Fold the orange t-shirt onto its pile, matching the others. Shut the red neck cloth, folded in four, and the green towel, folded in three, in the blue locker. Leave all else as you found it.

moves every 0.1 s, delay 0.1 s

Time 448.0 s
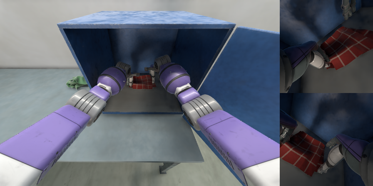C544 R524600395499599515493485599088t515495625i521598626m504598625r487599622e552564294 L484614390500600500494500400000t515462625i521448626m504451626r488451622e459560295 E500545

Lt503472488i498517493m501509495
Lt506458476i496526487m502513492
Lt508454472i497529485m502514492
Lm502510494
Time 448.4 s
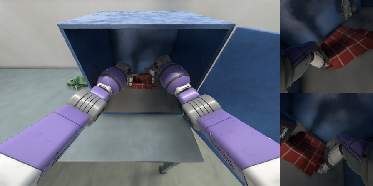C544 R524600395499599515493485599088t515495625i521598626m504598625r487599622e552564294 L484614390500600500494500400000t512458625i519449626m504456624r488453622e459560295 E500545

Lt509461475
hold
hold
hold
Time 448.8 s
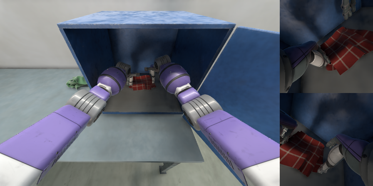C544 R524600395499599515493485599088t515495625i521598626m504598625r487599622e552564294 L484614390500600500494500400000t513451622i522451625m503454624r488453622e459560295 E500545

hold
L499498499501500500500
L498494497502499500500
L498487496503499500500
L499482494503499501500
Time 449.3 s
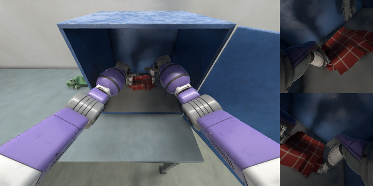C544 R524600395499599514493486599088t515495625i521598626m504598625r487599622e552564294 L484613389500600502495502400000t513450622i522452625m503454625r488453622e457563294 E500545

L501480494504500500500t508466477i496524486
L502481495504500500500t508469479
L501483496504500500500
L501488496503500500500
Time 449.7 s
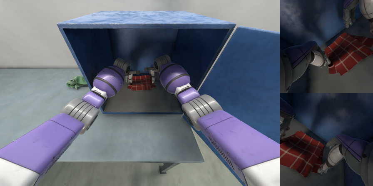C544 R524600395499599515493485599088t515495625i521598626m504598625r487599622e552564294 L484604387500600508496508400000t513446620i521455624m503453625r488453622e452567292 E500545

L500494498t502511504i500494502m501497500r500496500
hold
Lt502510504
Lt504488494i498510495m502506496
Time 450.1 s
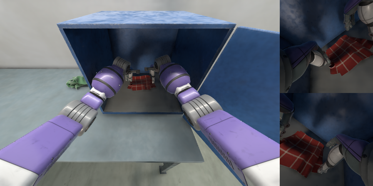C544 R524600395499599515493485599088t515495625i521598626m504598625r487599622e552564294 L484602387500599510496510401000t513447621i522452625m503450625r488450622e450569291 E500545

Lt505482490i498514493m502508495
Lt505482490
Lt505479488i498516492m501510495
Lt506478486i498517491
Lt505482489i498515492m501509495
Lt504490495i498509496m502506497
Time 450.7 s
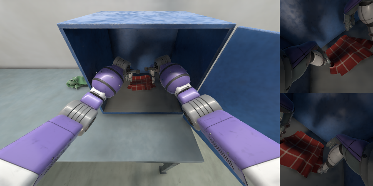C544 R524600395499599515493485599088t515495625i521598626m504598625r487599622e552564294 L484602387500599510496510401000t513445620i521454624m502451625r488449622e450569291 E500545

Lt505489494i498509496
Lt505486492i499511495m503507496
hold
Lt507481489i500517492m503511494
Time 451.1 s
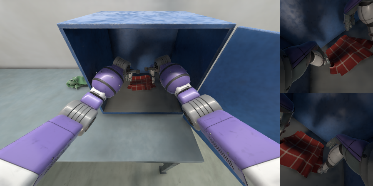C544 R524600395499599515493485599088t515495625i521598626m504598625r487599622e552564294 L484602387500599510496510401000t511444619i518452624m502448626r488449622e450569291 E500545

Lt508476485i500520489m503514493
Lm502513493
Lt505484491i498513493m502509495
Lt505492496i499506497m503505497
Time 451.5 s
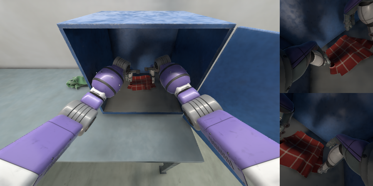C544 R524600395499599515493485599088t515495625i521598626m504598625r487599622e552564294 L484602387500599510496510401000t512443619i521456623m502451625r488449622e450569291 E500545

Lt505489494i498508496m503506497
Lt505483490i498513494m502509495
Lt506479487i498516492m501511494
Lt507478486i500517491m502512493
